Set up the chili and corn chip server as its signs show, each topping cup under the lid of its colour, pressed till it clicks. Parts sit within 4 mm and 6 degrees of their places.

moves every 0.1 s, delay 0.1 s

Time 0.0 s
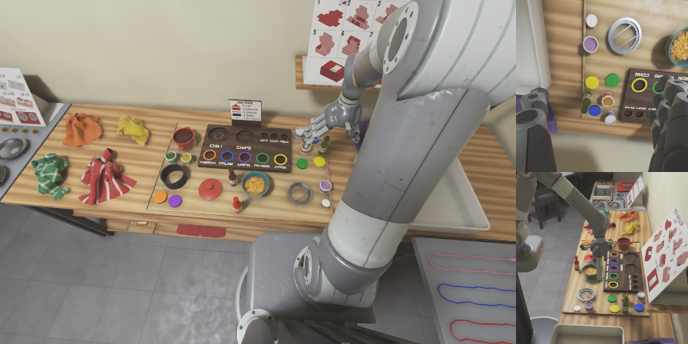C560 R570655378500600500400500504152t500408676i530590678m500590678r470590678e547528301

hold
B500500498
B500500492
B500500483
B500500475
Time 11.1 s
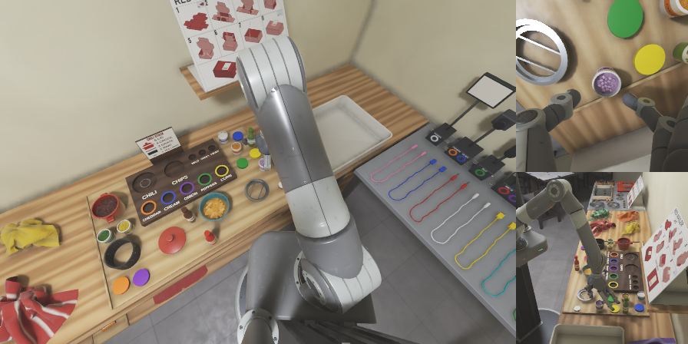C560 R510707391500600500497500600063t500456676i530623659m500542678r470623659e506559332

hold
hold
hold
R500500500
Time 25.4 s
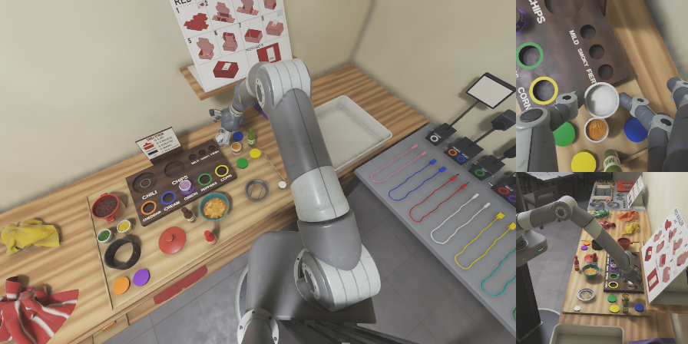C560 R458698414454588494486499599046t500464676i530600673m500533678r470600673e515574346

R494489477499484500500
R493491477499484500500
R493492477500484500500
R493492477500485500500
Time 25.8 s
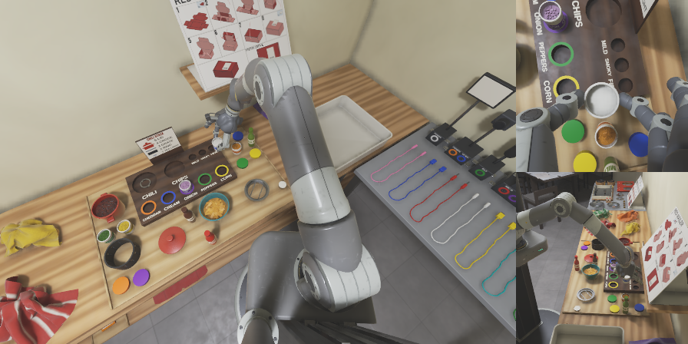C560 R455694404456588482462500592046t500464676i530600673m500533678r470600673e514571344

R491491476499485500500
R491493476499484499500
R491494478500484499500
R490495478500484500500
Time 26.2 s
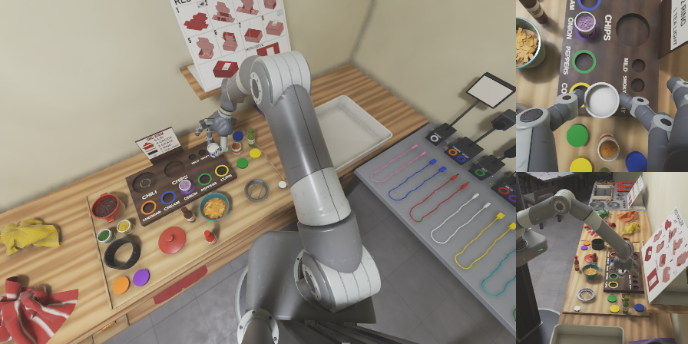C560 R451690393462589473441500580046t500464676i530600673m500533678r470600673e511568341

R489495477499484500500
R488496478499484500500
R487497479500484500500
R487498480500484500500
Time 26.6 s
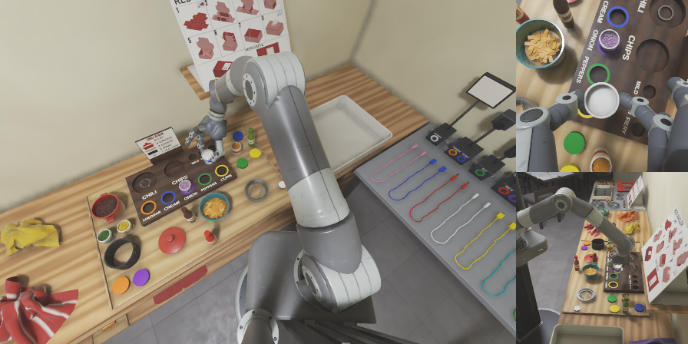C560 R446688383470588464422500563046t500464676i530600673m500533678r470600673e507568340

R487498480500484500500
R486500481500484500500
R485501482500484500500
R485502483499484499500
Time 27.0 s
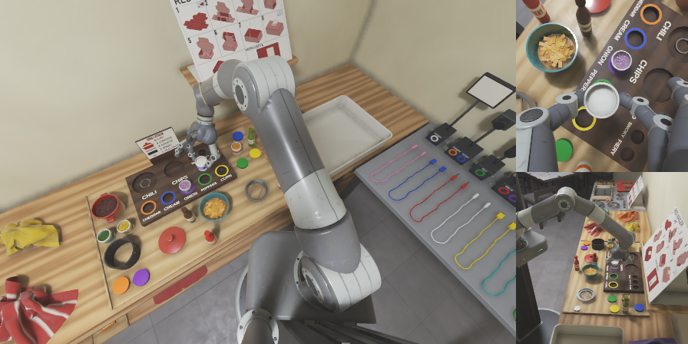C560 R440688374480588458409499542046t500464676i530600673m500533678r470600673e502570338

R485502484499484499500
R485502486500484500500
R485502486500484500500
R486502487500483500500
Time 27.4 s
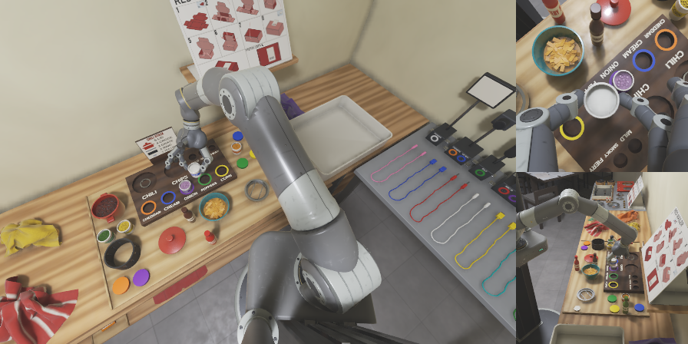C560 R434689367492588454402500518046t500464676i530600673m500533678r470600673e495576337

R486503488500483500500
R486503489500483500500
R487503490500483500500
R488502491500483500500
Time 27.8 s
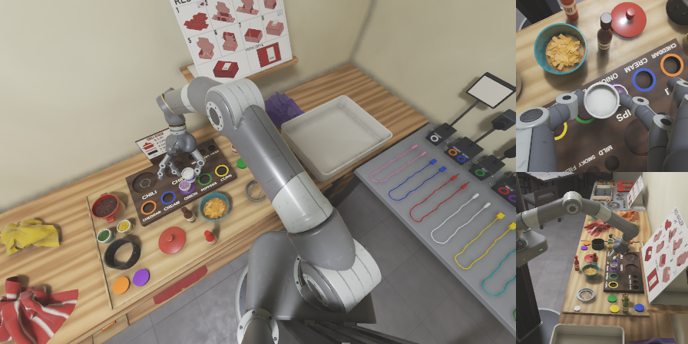C560 R428691362504588453400500491046t500464676i530600673m500533678r470600673e487582335

R489502491500483500500
R489502491500483500500
R489501491500483500500
R489501492500483500500
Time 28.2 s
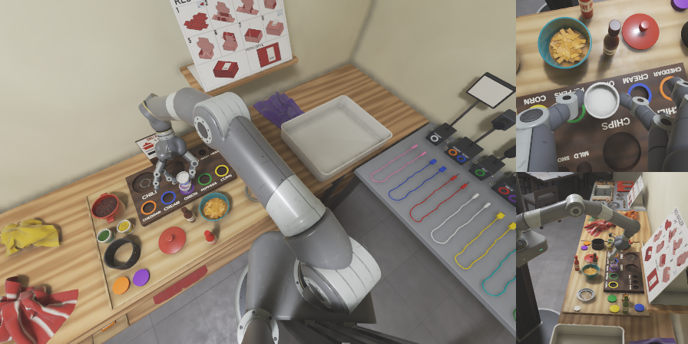C560 R423692358517588456406500465046t500464676i530600673m500533678r470600673e480588332

R489501493500483500500
R490502492500483500500
R490502492500482500500
R491502493500482500500
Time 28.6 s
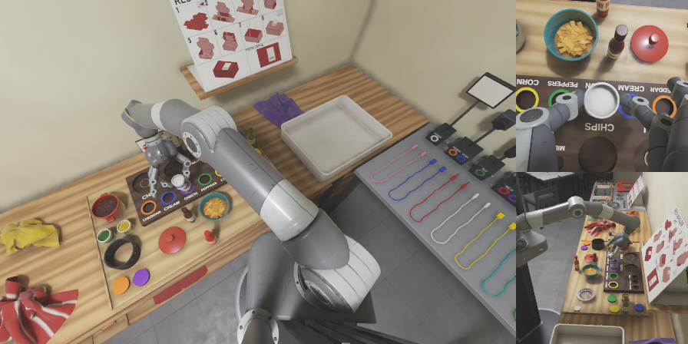C560 R418692355528588462419500441046t500464676i530600673m500533678r470600673e473594328

R491501494500483500500
R491502493500483500500
R490502493501482500500
R491502494501482500500
